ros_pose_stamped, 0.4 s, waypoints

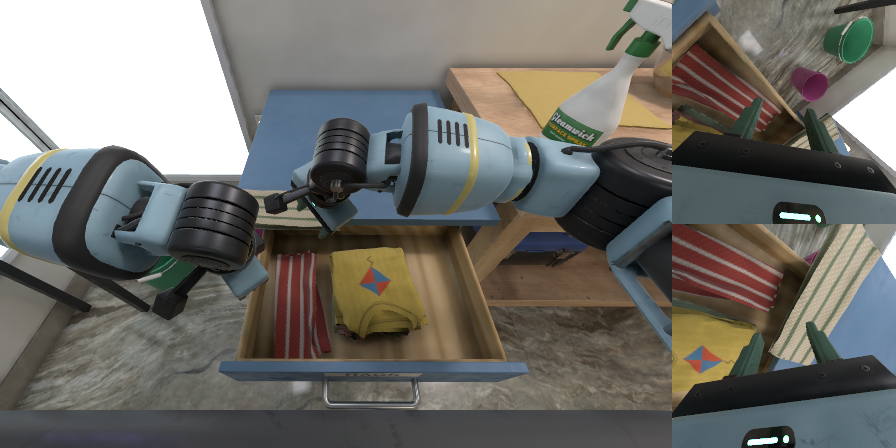R 531 45 172, 28 25 -93, 69 62 37, 60. L 419 167 172, 27 24 -93, 69 62 36, 59. Base. Head 0 52. Camera 207 0 570, 62 0 -79, 0 -100 0
right_pose: {position: {x: 0.5310, y: 0.0447, z: 0.1716}, orientation: {x: 0.402, y: 0.896, z: 0.173, w: 0.079}}
right_gripper: {position: 0.0599}
left_pose: {position: {x: 0.4191, y: 0.1671, z: 0.1724}, orientation: {x: 0.399, y: 0.898, z: 0.169, w: 0.077}}
left_gripper: {position: 0.0588}
base: {forward: 0.0000, left: 0.0000, turn_left: 0.000}
head: {pan: 0.000, tilt: 0.906}

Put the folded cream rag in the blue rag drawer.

right_pose: {position: {x: 0.5314, y: 0.0345, z: 0.1603}, orientation: {x: 0.550, y: 0.768, z: 0.259, w: 0.202}}
left_pose: {position: {x: 0.4737, y: 0.1841, z: 0.1604}, orientation: {x: 0.545, y: 0.773, z: 0.257, w: 0.199}}
base: {forward: -0.0001, left: 0.0000, turn_left: 0.000}
